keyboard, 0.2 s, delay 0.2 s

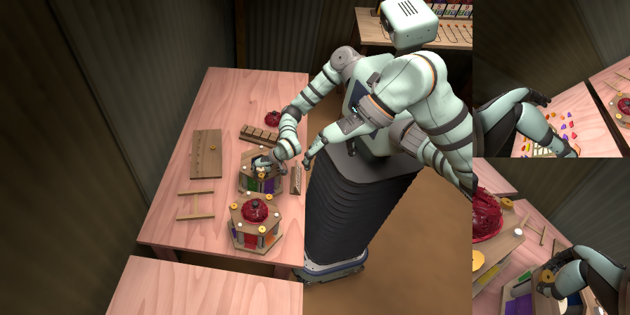R 70 965 738, 2 100 -2, -95 2 30, 21, tips 14 22 105, 21 55 106, 6 57 105. L 173 459 392, 0 100 0, 97 0 24, 81, tips 13 10 103, 18 -89 104, 3 -90 105. Base. Camera 1987, -3 76 66, 100 3 0

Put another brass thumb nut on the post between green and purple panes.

R> z14 thumb 0 -6 0 index 0 7 -1 middle 0 4 0
